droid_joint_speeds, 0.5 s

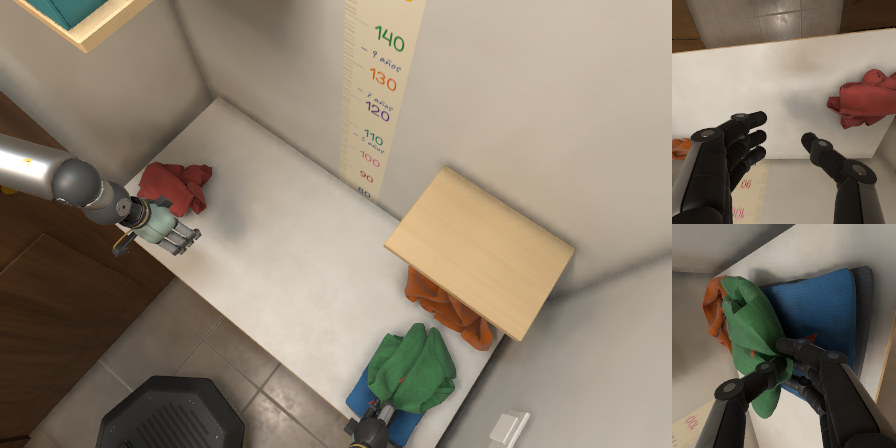R joints 63 43 -124 66 9 -13 -75, 669 -350 76, 69 12 -71, -70 -11 -70, 1, tips 0 -6 143, 23 1 144, 0 12 148, -23 4 145. L joints 102 42 -127 103 -51 -9 59, 570 244 263, 24 -3 -97, -1 100 -4, 40, tips 0 29 145, 23 -28 147, 0 -28 146, -23 -28 147. Torso joints 935. Base. Camera 605 -231 1176, 24 26 -94, 74 -67 1

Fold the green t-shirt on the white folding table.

[-0.03, 0.02, -0.01, 0.02, 0.05, -0.02, -0.02, 1.00, 0.000, 0.000, 0.000, 0.000, 0.000, 0.000, 0.000, 0.000, 0.000, 0.000, 0.000, 0.000, 0.00, 0.00, 0.00, 0.00, 0.00, 0.00, 0.00, 0.69, 0.000, 0.000, 0.000, 0.000, 0.000, 0.000, 0.000, 0.000, 0.000, 0.000, 0.000, 0.000, 0.000, 0.000, 0.000, 0.000]
